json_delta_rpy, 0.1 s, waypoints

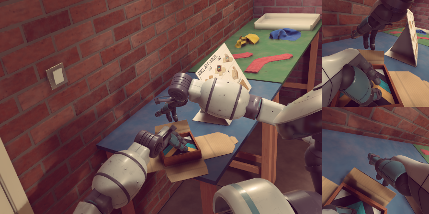R 902 161 82, -8 1 -100, 100 -1 -8, 0, tips 83 118 99, 33 101 130, 7 96 133. L 793 162 50, 11 -65 -75, -99 -8 -7, 10, tips 21 -43 153, 30 -72 155, 6 -75 155. Base. Camera -301 391 847, 87 -13 -47, -22 -97 -13

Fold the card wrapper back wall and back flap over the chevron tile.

{"right": {"position": {"x": -5.1, "y": 2.0, "z": -3.4}, "rotation": {"roll": 0.3, "pitch": 1.4, "yaw": 0.1}, "thumb": {"thumb_x": 0.2, "thumb_y": 0.0, "thumb_z": 0.3}, "index": {"index_x": 0.2, "index_y": -0.6, "index_z": 0.0}, "middle": {"middle_x": 0.1, "middle_y": -2.9, "middle_z": 1.7}}, "left": {"position": {"x": 1.5, "y": -1.0, "z": -10.1}, "rotation": {"roll": 0.0, "pitch": 0.7, "yaw": -0.2}, "grip": 0.15, "thumb": {"thumb_x": 0.0, "thumb_y": 0.2, "thumb_z": 0.0}, "index": {"index_x": 0.0, "index_y": -0.2, "index_z": 0.1}, "middle": {"middle_x": -1.7, "middle_y": -16.4, "middle_z": 5.7}}, "base": {"forward": -0.1, "left": -0.2, "turn_left": 0.0}}
